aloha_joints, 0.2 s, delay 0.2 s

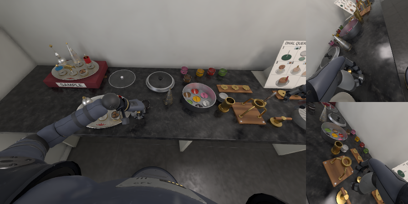R joints 49 75 -39 60 107 -74 -58, 516 -591 174, 0 0 -100, 82 58 0, 26, tips 15 26 125, 24 68 125, 6 67 126, -10 40 66, -21 39 59. L joints 20 46 -41 120 49 -63 -1, 429 132 27, 0 0 -100, -62 78 0, 10, tips 15 -32 125, 24 -57 126, 6 -58 126, -10 -40 62, -21 -39 56. Torso joints 802. Base. Head 8 54. Camera 122 10 603, 58 8 -81, 14 -99 0
[0.355, 0.797, -0.722, 2.097, 0.855, -1.094, -0.025, 0.11, 0.015, -0.032, 0.125, 0.024, -0.057, 0.126, 0.006, -0.058, 0.126, -0.010, -0.040, 0.062, -0.021, -0.039, 0.056, 0.861, 1.305, -0.685, 1.047, 1.864, -1.286, -1.017, 0.28, 0.015, 0.026, 0.125, 0.024, 0.068, 0.125, 0.006, 0.067, 0.126, -0.010, 0.040, 0.066, -0.021, 0.039, 0.059, 0.802, 0.000, 0.000, 0.000, 0.141, 0.941]

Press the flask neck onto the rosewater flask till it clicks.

[0.372, 0.833, -0.672, 2.168, 0.863, -1.159, 0.074, 0.00, 0.017, -0.049, 0.120, 0.022, -0.048, 0.123, 0.005, -0.050, 0.122, -0.010, -0.041, 0.057, -0.021, -0.041, 0.053, 0.860, 1.308, -0.684, 1.051, 1.865, -1.285, -1.017, 0.28, 0.015, 0.025, 0.125, 0.024, 0.068, 0.125, 0.006, 0.067, 0.126, -0.010, 0.041, 0.066, -0.021, 0.039, 0.059, 0.802, 0.000, 0.000, 0.000, 0.140, 0.941]
